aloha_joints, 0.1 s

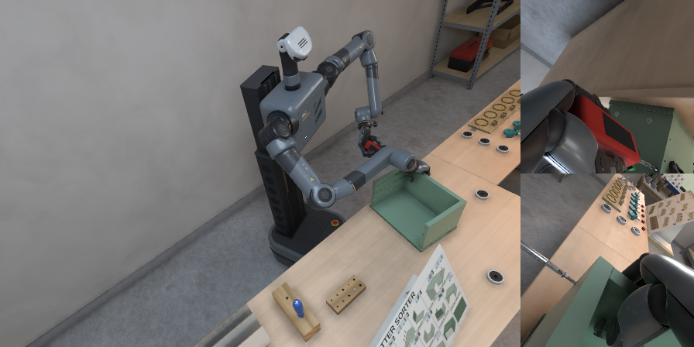R joints 46 27 -60 96 49 -55 7, 544 89 117, 1 2 -100, 47 88 2, 9, tips 16 34 123, 25 60 125, 6 60 124, -14 60 121. L joints 61 96 -122 122 -131 -36 60, 350 195 129, 87 -48 1, 36 67 65, 36, tips 17 -22 123, 26 -72 125, 6 -76 124, -14 -66 121. Torso joints 686. Base. Camera 668 -935 1187, -51 51 -69, 81 55 -20
[1.058, 1.669, -2.121, 2.128, -2.287, -0.623, 1.042, 0.38, 0.017, -0.022, 0.123, 0.026, -0.072, 0.125, 0.006, -0.076, 0.124, -0.014, -0.066, 0.121, 0.805, 0.467, -1.048, 1.675, 0.849, -0.966, 0.127, 0.09, 0.016, 0.034, 0.123, 0.025, 0.060, 0.125, 0.006, 0.060, 0.124, -0.014, 0.060, 0.121, 0.686, 0.000, 0.000, 0.000]

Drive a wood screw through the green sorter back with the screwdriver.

[1.066, 1.667, -2.119, 2.126, -2.288, -0.617, 1.054, 0.22, 0.023, -0.065, 0.105, 0.023, -0.040, 0.113, 0.006, -0.056, 0.117, -0.014, -0.066, 0.121, 0.798, 0.456, -1.061, 1.643, 0.854, -0.954, 0.116, 0.00, 0.024, 0.079, 0.096, 0.023, 0.032, 0.111, 0.006, 0.045, 0.118, -0.013, 0.054, 0.119, 0.685, 0.000, 0.000, 0.000]
